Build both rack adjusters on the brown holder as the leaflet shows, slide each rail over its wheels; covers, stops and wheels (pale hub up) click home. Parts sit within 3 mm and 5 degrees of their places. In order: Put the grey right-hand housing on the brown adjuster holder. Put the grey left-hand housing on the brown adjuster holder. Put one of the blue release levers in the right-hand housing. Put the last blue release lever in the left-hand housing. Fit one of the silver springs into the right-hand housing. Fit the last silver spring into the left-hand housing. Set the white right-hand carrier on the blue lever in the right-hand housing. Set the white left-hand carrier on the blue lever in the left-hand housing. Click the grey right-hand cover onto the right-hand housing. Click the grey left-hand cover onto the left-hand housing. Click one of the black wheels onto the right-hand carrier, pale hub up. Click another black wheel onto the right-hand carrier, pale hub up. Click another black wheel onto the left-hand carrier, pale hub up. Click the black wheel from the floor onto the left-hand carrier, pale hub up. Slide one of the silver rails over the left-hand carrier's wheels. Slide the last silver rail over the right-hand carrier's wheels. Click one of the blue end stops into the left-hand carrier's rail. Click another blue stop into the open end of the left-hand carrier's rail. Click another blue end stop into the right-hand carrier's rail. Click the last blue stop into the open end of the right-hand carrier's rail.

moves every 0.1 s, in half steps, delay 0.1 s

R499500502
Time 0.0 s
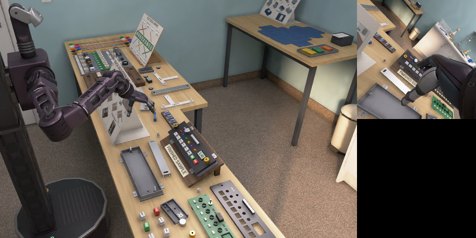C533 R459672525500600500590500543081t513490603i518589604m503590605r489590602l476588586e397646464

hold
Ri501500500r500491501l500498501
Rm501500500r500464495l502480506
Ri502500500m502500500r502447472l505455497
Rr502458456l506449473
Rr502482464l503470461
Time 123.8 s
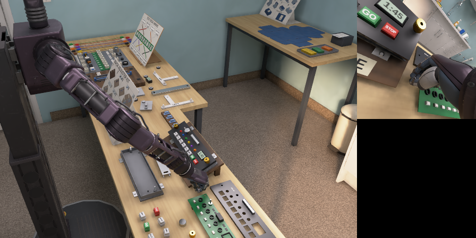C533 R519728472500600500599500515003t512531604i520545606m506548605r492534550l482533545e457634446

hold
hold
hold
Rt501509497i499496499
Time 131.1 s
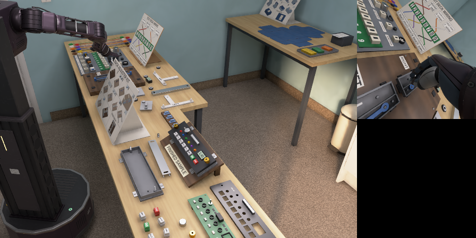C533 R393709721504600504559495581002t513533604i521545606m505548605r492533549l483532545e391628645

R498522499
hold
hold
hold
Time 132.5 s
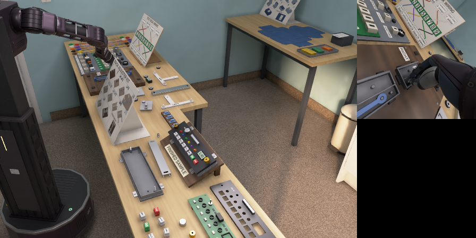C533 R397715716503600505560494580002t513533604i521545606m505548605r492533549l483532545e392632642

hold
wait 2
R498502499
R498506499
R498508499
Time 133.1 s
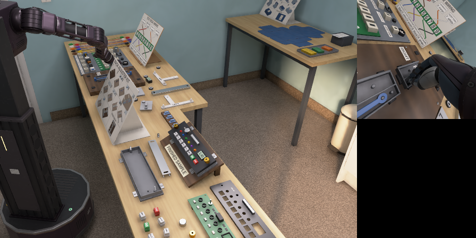C533 R397716716503600505560494580002t513533604i521545606m505548605r492533549l483532545e391632642

R498506499
R498506499
R499506498
R499504498
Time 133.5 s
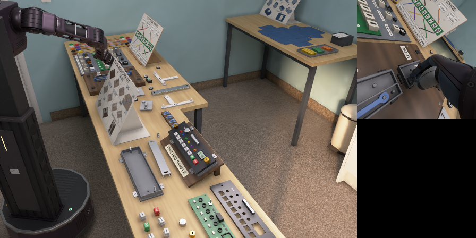C533 R396718716503600505560494580002t513533604i521545606m505548605r492533549l483532545e390634643

hold
hold
hold
Rt500504499i499498499m500498499
Rt500501500i500499500m500499500
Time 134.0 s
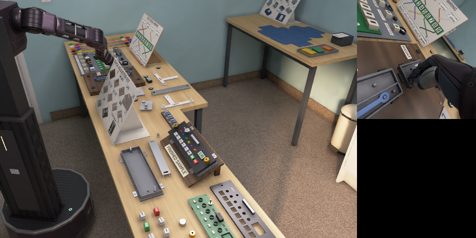C533 R397719716503600505560494580002t513533604i521545606m505548605r492533549l483532545e390634643

Rt500498500i500502500m500502500
Rt500496500i500504500m500504500
Rt500494500i500510500m500507500r500500501l500500501
Rt500494500i499509499r500500503l500500503
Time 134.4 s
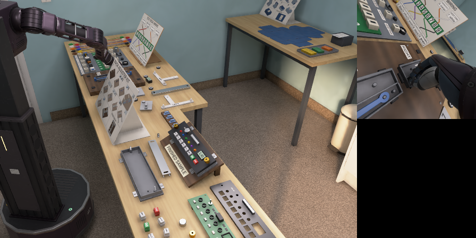C533 R397719716503600505560494580008t513529604i521548606m505552605r492533549l483532545e390634643

Rt500497500i499505499m500501500l500500502
Ri499500500
R498496499r500500502l500500501
R498490499
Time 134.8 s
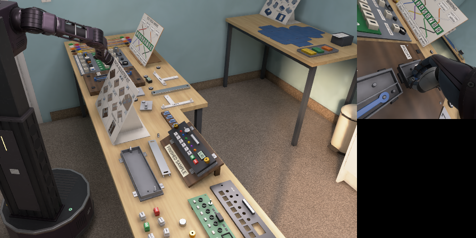C533 R397719716503600505560494580017t513525604i520555605m505554605r492533552l483532547e390634643

R498480499m501500500l500500501
R498470499r500500502e516476500
R498464499l500501501
R498462499
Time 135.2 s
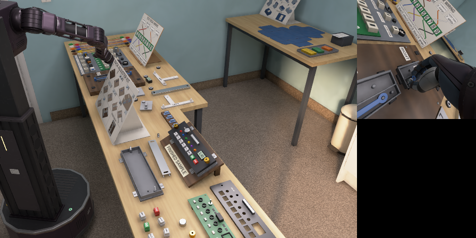C533 R396715716503600505560494580016t513525604i520554606m505554605r492533554l482532548e392632642

R499464498
R498472499l500500501
R498482499l500500501
hold
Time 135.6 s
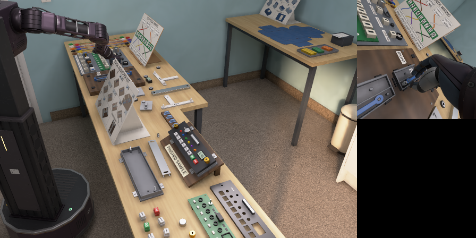C533 R396708716503600505560494580016t513525604i520554606m506554605r492533555l482533549e395627641

hold
hold
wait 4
R498474499t500497500i500502500m500502500
R498448499
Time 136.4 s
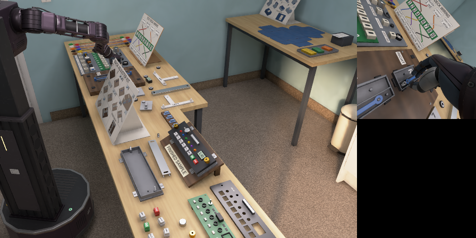C533 R396707716503600505560494580016t513525604i520554606m506554605r492533555l482533550e396626641

R500422500t500498500
R498402501e530446481
R498386499e530438481
R498380499e528438480
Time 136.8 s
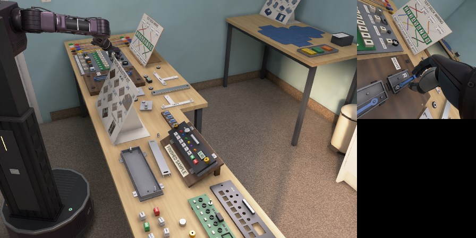C533 R396693717503600505560494580021t513522604i520556606m506556605r492533555l482533550e401619638

R498380499e523448479
R498388499e518450483
R498402499
R498418501
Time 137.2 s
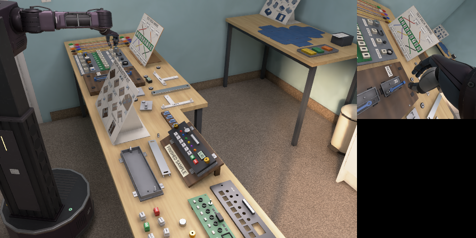C533 R396666716503600505560494580021t513523604i520556606m506556605r492533555l482533550e406605634

R498438501
R498456499
R498476499
hold
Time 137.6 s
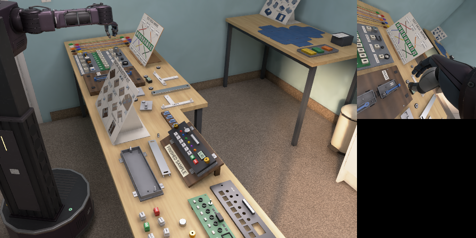C533 R396654716503600505560494580021t513523604i520556606m506556605r492533555l482533550e407602633

hold
hold
B499499500
B495496500
B489492500
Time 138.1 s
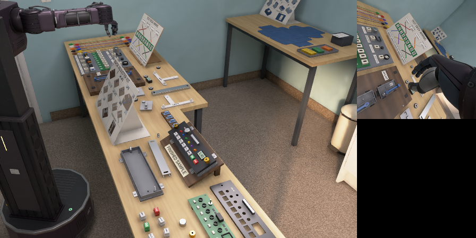C533 R396654716503600505560494580021t513523604i520556606m506556605r492533555l482533550e407602633

B482488500
B476484500
B471480500
B466476500
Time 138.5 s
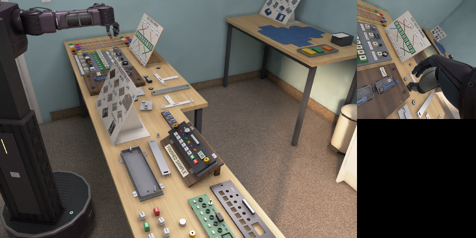C533 R400654709503600505560494580021t513523604i520556606m506556605r492533555l482533550e411602625

B461473500
R499498496 B457471500
B452467500
B449465500
